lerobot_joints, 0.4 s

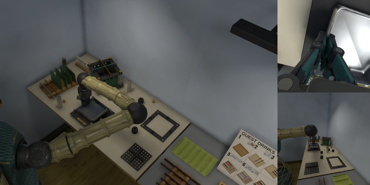R joints 122 67 53 120 -83 -77 89, 619 -367 856, 0 1 -100, -66 -75 -1, 3. Torso joints 535. Base. Camera -675 -595 2332, 69 -7 -72, -2 -100 8
{"j1.pos": 122.0, "j2.pos": 67.5, "j3.pos": 52.7, "j4.pos": 119.7, "j5.pos": -83.1, "j6.pos": -77.4, "j7.pos": 88.5, "grip.pos": 2, "t1.pos": 535.2, "forward.pos": 0.0, "left.pos": 0.0, "turn_left.pos": 0.0}

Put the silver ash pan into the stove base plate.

{"j1.pos": 121.0, "j2.pos": 66.9, "j3.pos": 51.7, "j4.pos": 119.3, "j5.pos": -84.1, "j6.pos": -76.1, "j7.pos": 89.2, "grip.pos": 0, "t1.pos": 535.3, "forward.pos": -0.1, "left.pos": 0.0, "turn_left.pos": 0.0}
